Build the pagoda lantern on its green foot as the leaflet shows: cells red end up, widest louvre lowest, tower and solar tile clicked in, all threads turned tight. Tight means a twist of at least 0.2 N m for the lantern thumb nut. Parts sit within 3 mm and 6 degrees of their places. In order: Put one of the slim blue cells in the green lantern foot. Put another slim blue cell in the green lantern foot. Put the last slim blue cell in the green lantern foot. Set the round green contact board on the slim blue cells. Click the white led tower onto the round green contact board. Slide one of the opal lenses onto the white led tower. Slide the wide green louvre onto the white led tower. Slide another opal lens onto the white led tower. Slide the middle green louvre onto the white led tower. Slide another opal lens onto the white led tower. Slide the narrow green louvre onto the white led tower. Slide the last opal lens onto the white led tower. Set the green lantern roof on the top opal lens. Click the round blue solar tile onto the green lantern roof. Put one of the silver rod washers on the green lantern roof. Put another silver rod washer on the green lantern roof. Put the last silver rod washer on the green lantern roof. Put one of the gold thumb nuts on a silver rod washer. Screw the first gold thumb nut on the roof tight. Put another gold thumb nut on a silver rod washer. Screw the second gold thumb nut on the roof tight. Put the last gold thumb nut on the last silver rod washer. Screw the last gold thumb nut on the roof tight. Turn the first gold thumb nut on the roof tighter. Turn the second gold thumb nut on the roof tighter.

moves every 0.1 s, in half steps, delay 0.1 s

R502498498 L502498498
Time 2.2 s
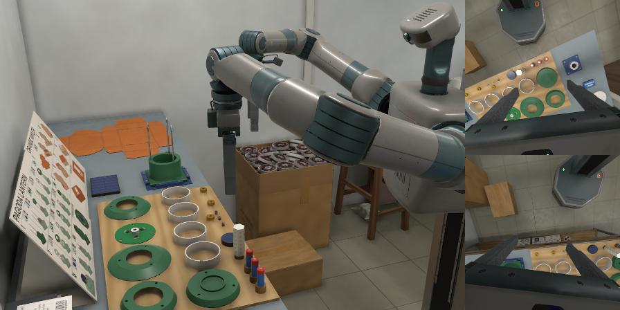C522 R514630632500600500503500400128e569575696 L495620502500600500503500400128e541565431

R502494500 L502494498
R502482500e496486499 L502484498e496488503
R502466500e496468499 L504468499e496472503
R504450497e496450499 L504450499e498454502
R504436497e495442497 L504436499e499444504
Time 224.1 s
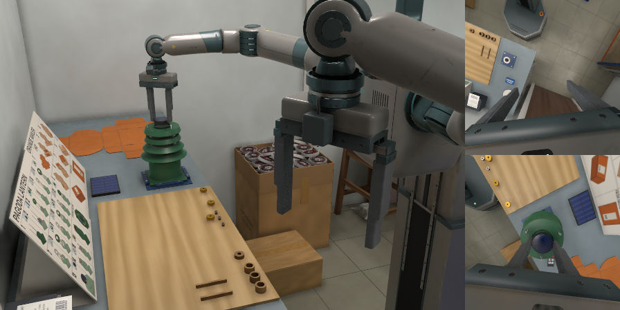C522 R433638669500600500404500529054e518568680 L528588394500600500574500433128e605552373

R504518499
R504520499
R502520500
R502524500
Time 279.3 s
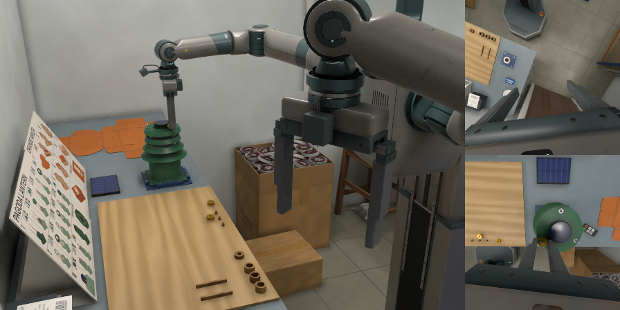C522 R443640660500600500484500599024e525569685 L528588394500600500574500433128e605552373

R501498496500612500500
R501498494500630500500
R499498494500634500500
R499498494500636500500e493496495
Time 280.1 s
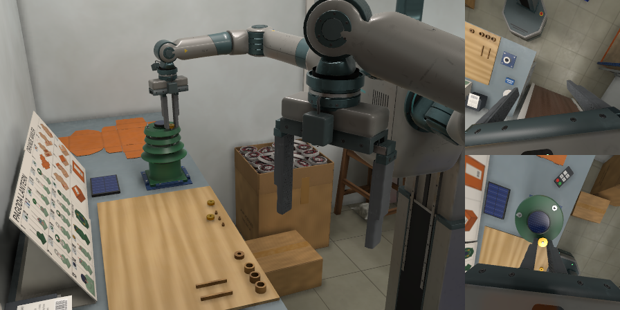C522 R443640659500600500592500538024e524569684 L528588394500600500574500433128e605552373

R498498500500594500500e493496495
R500498500500554500500
hold
hold
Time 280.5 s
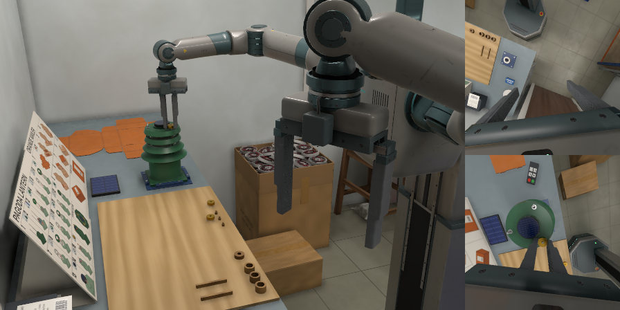C522 R442640658500600500599500489024e524569684 L528588394500600500574500433128e605552373

hold
hold
R504498499500458500510
R506498499500416500504
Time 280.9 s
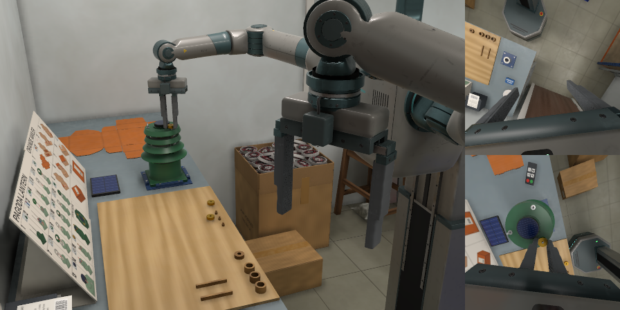C522 R442640658500600500599500489024e524569684 L528588394500600500574500433128e605552373

R508498501500382500500
R509498503500370500500
R507496503500366500500e502496500
R507498505500364500500
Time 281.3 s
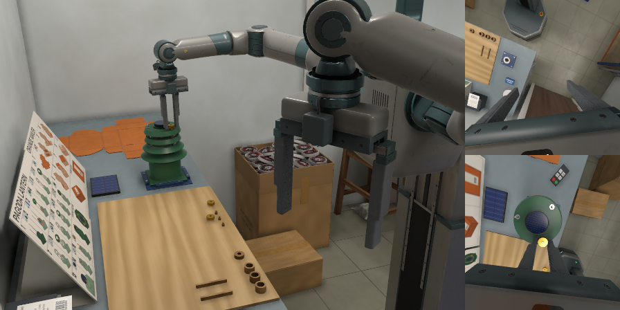C522 R443640659500600500588500548028e524569684 L528588394500600500574500433128e605552373

R505498503500364500500
R505498503500364500500
R505498505500364500500
R503498506498370500500
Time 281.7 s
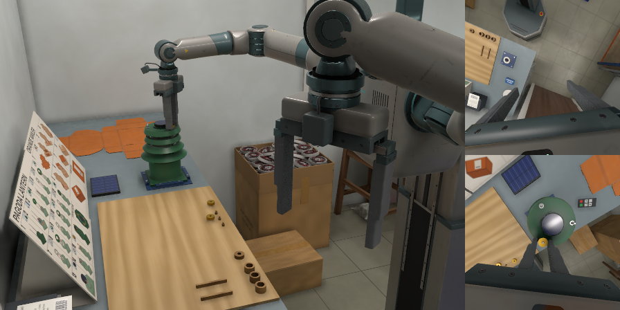C522 R443640659500600500522500597028e525569685 L528588394500600500574500433128e605552373

R503496506498406500500
R502498502500454500472
R502498500500520500500e493492495
R501498496500576500500
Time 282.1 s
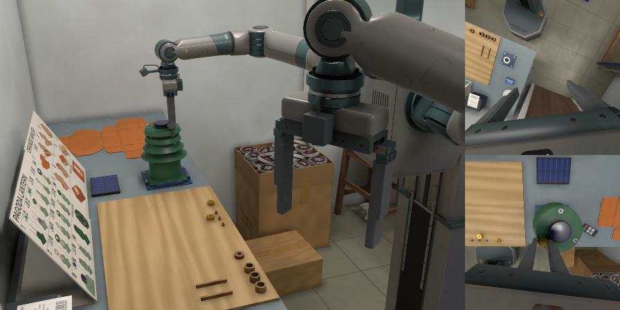C522 R443640660500600500484500599024e525570685 L528588394500600500574500433128e605552373

R501498496500614500500
R501498494500630500500
R499498494500634500500
R499498496500636500500
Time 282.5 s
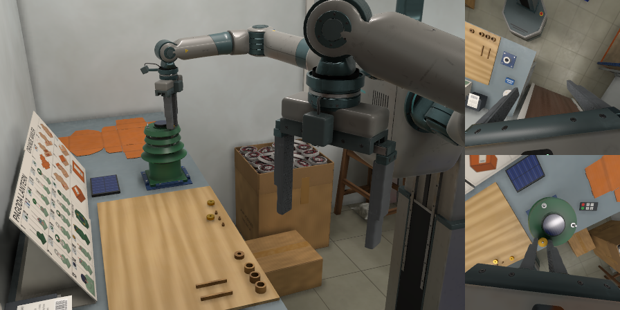C522 R443640659500600500550500587024e525569685 L528588394500600500574500433128e605552373

R497498496500636500500e491492493
R497498496502636500500
R496498499502636500500
R496498499502630500500
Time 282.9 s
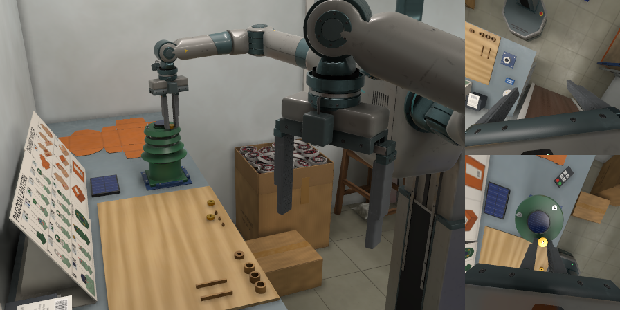C522 R443640658500600500596500530024e524568684 L528588394500600500574500433128e605552373

R498498500500594500500
R500498500500548500510
R504498499500480500504
R506498501500424500500
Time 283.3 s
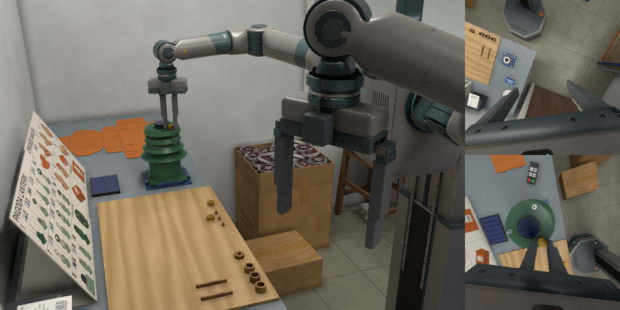C522 R442640658500600500600500491024e524569684 L528588394500600500574500433128e605552373

R506498501500386500500
R507498503500370500500
R507498503500366500500e502494500
R507496503500364500500
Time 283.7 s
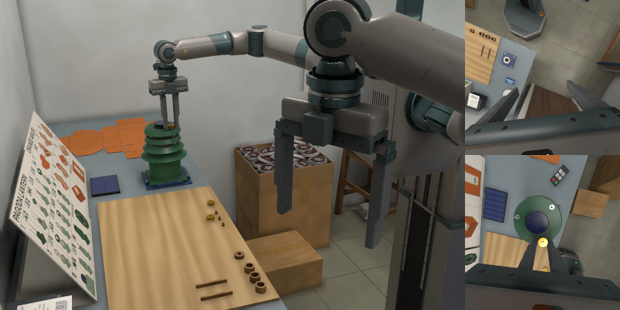C522 R443640659500600500583500556028e524569684 L528588394500600500574500433128e605552373

R507496503500364500500
R507498505500364500500
R505498505498364500500
R503498506498370500500
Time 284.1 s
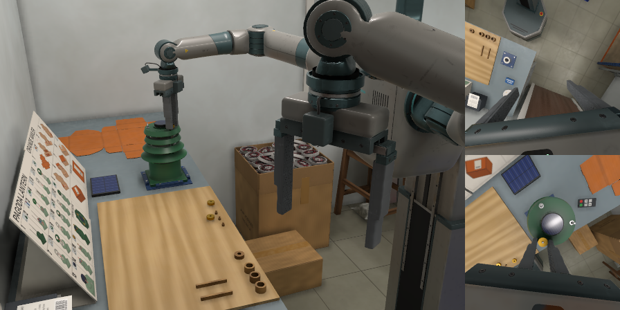C522 R443640659500600500522500597028e525569685 L528588394500600500574500433128e605552373

R503498504500406500500
R502498502500454500472
R502498500500520500500
R501498496500576500500
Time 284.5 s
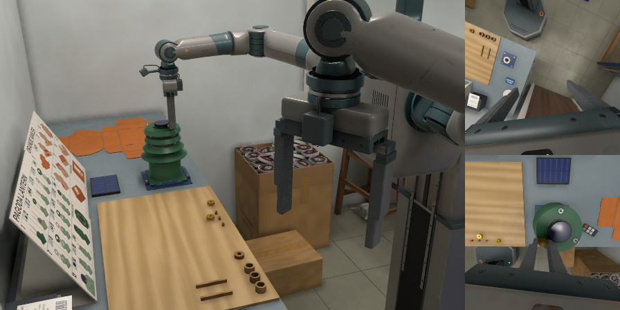C522 R443640660500600500484500599024e525570685 L528588394500600500574500433128e605552373

R501498496500612500500e493494495
R501498494500630500500
R499498494500634500500
R499498496500636500500
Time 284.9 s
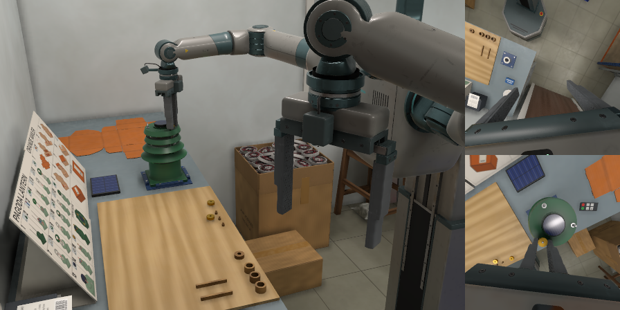C522 R443640659500600500550500587024e525569685 L528588394500600500574500433128e605552373

R497498496500636500500
R497498496500636500500e491494493
R498498498502636500500
R496496499502630500500
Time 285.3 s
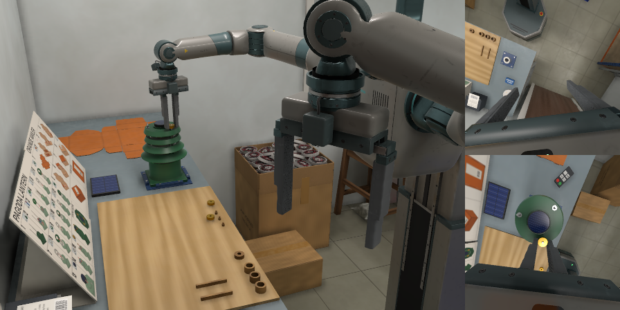C522 R443640658500600500596500530024e524569684 L528588394500600500574500433128e605552373

R498496500500596500500
hold
R502496500500522500500
hold
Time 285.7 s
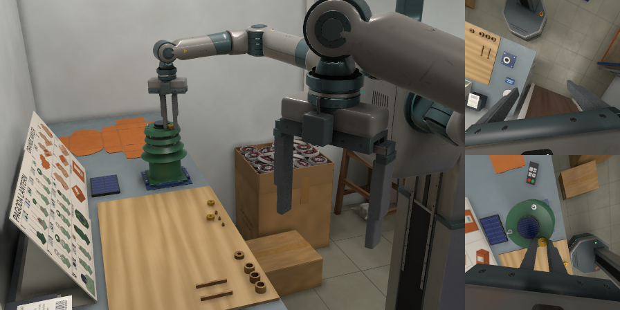C522 R442640658500600500599500489024e524569684 L528588394500600500574500433128e605552373

hold
hold
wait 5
R504496499500458500510
R506496499500416500504
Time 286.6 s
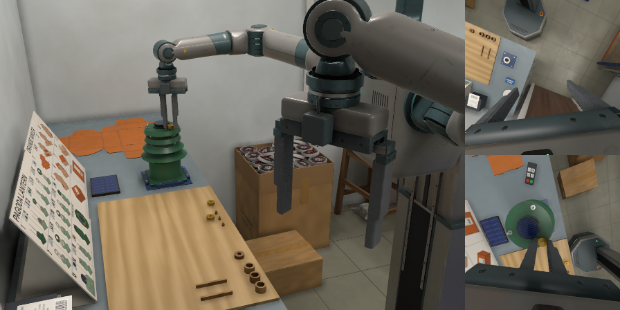C522 R442640658500600500599500488024e524569684 L528588394500600500574500433128e605552373

R508496501500382500500
R509498503500368500500e500500500
R509498503500366500500e500496500
R507498503500364500500e500498500
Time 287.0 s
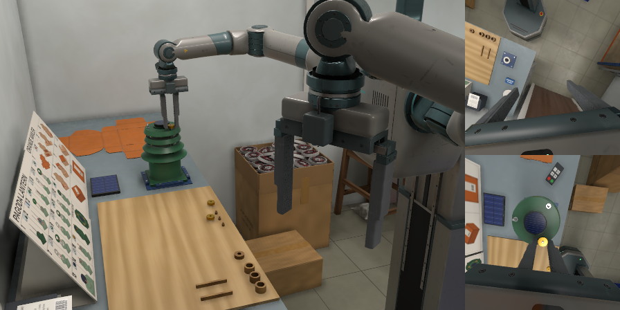C522 R443640659500600500588500548028e524569684 L528588394500600500574500433128e605552373

R507498503500364500500
R505498505500364500500
R503498506500364500500
R503498506500370500500e495496497
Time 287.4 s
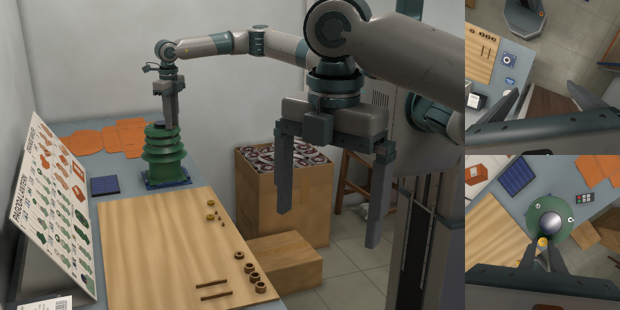C522 R443640659500600500531500595028e525569685 L528588394500600500574500433128e605552373

R503498504500406500500
R502498502500452500472
R502496500500520500500
R501496496500576500500
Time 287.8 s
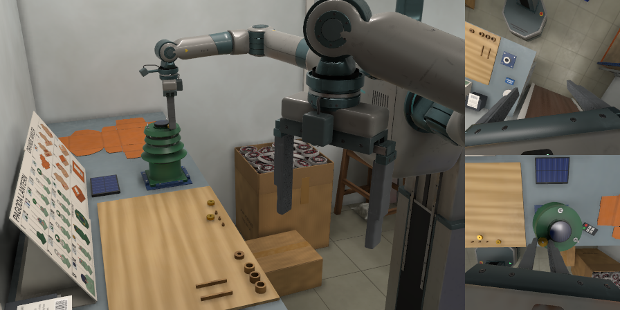C522 R444640660500600500484500599023e525569685 L528588394500600500574500433128e605552373

R501496494500614500500
R501496494500630502500
R499496494500634502500
R499496496500636502500e493492495
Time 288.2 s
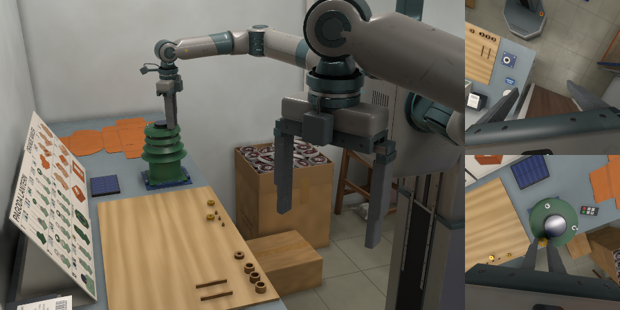C522 R443640659500600500533500595023e525569685 L528588394500600500574500433128e605552373

R497496496500636502500
R497496496500636502500
R496496499500636502500
R496496499500630500500
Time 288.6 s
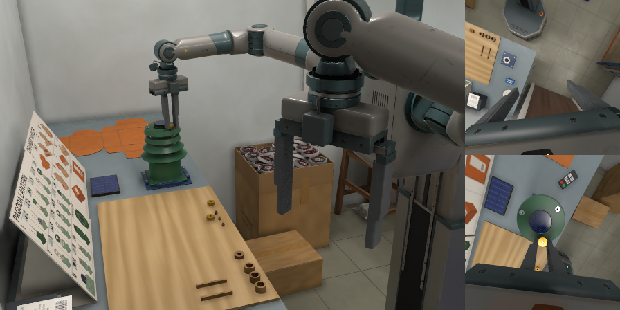C522 R443640658500600500588500547023e524568684 L528588394500600500574500433128e605552373

R498496500500596500500
R500496500500548500510
R504496499500480500506
R506496501500424500500
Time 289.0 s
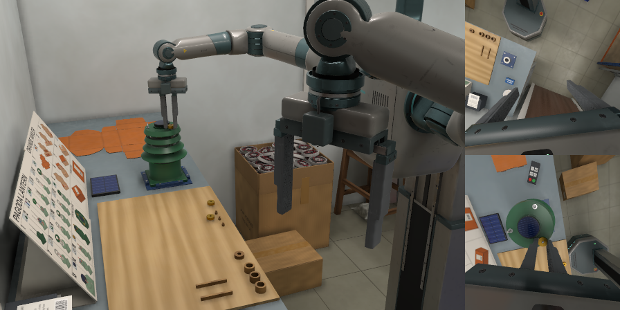C522 R442640658500600500600500491033e524569684 L528588394500600500574500433128e605552373

R508498501500386500500e500500500
R509500503500370500500e498496498
R509500503500366500500
R507498503500364500500
